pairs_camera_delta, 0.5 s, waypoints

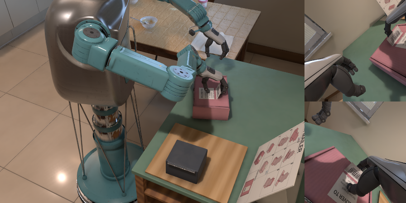R 265 -47 1395, 10 75 66, 99 0 -15, 36, tips 16 27 123, 21 75 125, 4 80 125. L 299 -219 1523, 2 75 66, -95 -19 24, 46, tips 15 -17 124, 22 -77 125, 4 -77 125. Base. Camera 1780, -2 -75 -66

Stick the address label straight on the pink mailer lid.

R: position x=-17 y=-5 z=-3 rotation rx=+0.5 ry=-4.0 rz=+4.6 grip=+30 thumb thumb_x=-1 thumb_y=-20 thumb_z=+1 index index_x=+0 index_y=+11 index_z=+0 middle middle_x=+0 middle_y=+6 middle_z=+0 | L: position x=+0 y=+0 z=+0 grip=+1 thumb thumb_x=+0 thumb_y=+0 thumb_z=+0 index index_x=+0 index_y=+0 index_z=+0 middle middle_x=+0 middle_y=+0 middle_z=+0 | base forward=+0 left=+0 turn_left=+0.0
